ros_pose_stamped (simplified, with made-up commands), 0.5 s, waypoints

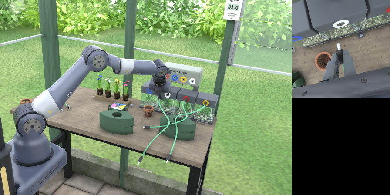R 635 -384 132, 46 0 -89, 0 -100 0, 12. Base. Camera -712 -759 746, 86 30 -41, 35 -93 7
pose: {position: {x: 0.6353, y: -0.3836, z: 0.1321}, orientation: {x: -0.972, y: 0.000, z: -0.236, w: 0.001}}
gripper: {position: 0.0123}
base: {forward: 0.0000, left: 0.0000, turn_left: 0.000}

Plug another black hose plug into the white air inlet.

pose: {position: {x: 0.6369, y: -0.3834, z: 0.1299}, orientation: {x: -0.972, y: 0.001, z: -0.237, w: 0.000}}
gripper: {position: 0.0002}
base: {forward: -0.0002, left: 0.0005, turn_left: 0.001}
